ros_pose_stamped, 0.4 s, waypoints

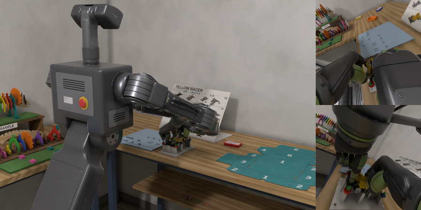R 565 -20 79, -2 66 -75, 24 74 63, 0, tips 21 44 80, 17 49 125, 6 44 75, -10 40 66, -23 39 59. L 520 -16 56, 26 3 -96, 8 -100 -1, 0, tips 13 -37 123, 17 -58 125, 7 -45 63, -11 -43 56, -22 -42 51. Base. Camera -905 -1022 664, 77 59 -23, 61 -80 0
right_pose: {position: {x: 0.5652, y: -0.0202, z: 0.0791}, orientation: {x: -0.109, y: -0.930, z: -0.347, w: 0.052}}
right_gripper: {position: 0.0000}
right_thumb: {thumb_x: 0.0213, thumb_y: 0.0439, thumb_z: 0.0803}
right_index: {index_x: 0.0173, index_y: 0.0491, index_z: 0.1250}
right_middle: {middle_x: 0.0060, middle_y: 0.0436, middle_z: 0.0745}
right_ring: {ring_x: -0.0102, ring_y: 0.0400, ring_z: 0.0664}
right_little: {little_x: -0.0225, little_y: 0.0390, little_z: 0.0593}
left_pose: {position: {x: 0.5204, y: -0.0158, z: 0.0564}, orientation: {x: -0.990, y: -0.038, z: -0.133, w: 0.009}}
left_gripper: {position: 0.0000}
left_thumb: {thumb_x: 0.0129, thumb_y: -0.0372, thumb_z: 0.1230}
left_index: {index_x: 0.0168, index_y: -0.0579, index_z: 0.1249}
left_middle: {middle_x: 0.0069, middle_y: -0.0451, middle_z: 0.0630}
left_ring: {ring_x: -0.0105, ring_y: -0.0428, ring_z: 0.0559}
left_little: {little_x: -0.0223, little_y: -0.0419, little_z: 0.0508}
base: {forward: 0.0000, left: 0.0000, turn_left: 0.000}

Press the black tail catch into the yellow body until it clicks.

right_pose: {position: {x: 0.5648, y: -0.0204, z: 0.0664}, orientation: {x: -0.109, y: -0.930, z: -0.347, w: 0.052}}
right_thumb: {thumb_x: 0.0213, thumb_y: 0.0439, thumb_z: 0.0799}
right_index: {index_x: 0.0163, index_y: 0.0481, index_z: 0.1250}
right_middle: {middle_x: 0.0060, middle_y: 0.0438, middle_z: 0.0742}
right_ring: {ring_x: -0.0103, ring_y: 0.0401, ring_z: 0.0665}
left_pose: {position: {x: 0.5203, y: -0.0158, z: 0.0561}, orientation: {x: -0.991, y: -0.039, z: -0.130, w: 0.008}}
left_thumb: {thumb_x: 0.0190, thumb_y: -0.0670, thumb_z: 0.1090}
left_index: {index_x: 0.0218, index_y: -0.0278, index_z: 0.1087}
left_middle: {middle_x: 0.0069, middle_y: -0.0451, middle_z: 0.0629}
left_ring: {ring_x: -0.0107, ring_y: -0.0430, ring_z: 0.0558}
left_little: {little_x: -0.0219, little_y: -0.0419, little_z: 0.0507}
base: {forward: 0.0000, left: 0.0001, turn_left: 0.000}
